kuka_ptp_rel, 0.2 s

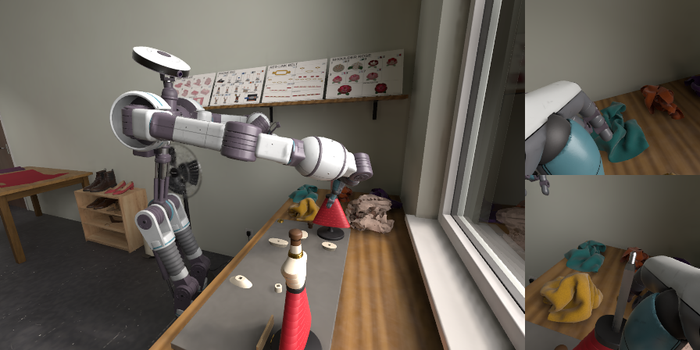R joints 92 24 -102 50 -34 68 120, 792 -54 998, -36 22 -91, 26 96 13, 72, tips 22 -3 154, 21 125 154, 8 55 87. L joints 91 55 -86 133 47 -115 153, 573 244 1123, 38 -9 -92, -24 -97 0, 43, tips 22 -14 153, 22 -101 155, 9 -54 93. Torso joints 554. Base. Camera 639 -1113 1378, -14 96 -25, 99 14 -4

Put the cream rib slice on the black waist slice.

R: PTP_REL {A1 -0.10, A2 -0.19, A3 0.02, A4 -0.40, A5 0.05, A6 0.18, A7 -0.11}
R: GRIP(83.8)
R: SET_thumb({thumb_x -0.6, thumb_y -2.0, thumb_z -0.8})
R: SET_middle({middle_x 0.0, middle_y 0.1, middle_z 3.5})
L: PTP_REL {A1 -0.03, A2 -0.04, A3 -0.04, A4 -0.16, A5 -0.02, A6 0.10, A7 -0.08}
L: GRIP(42.8)
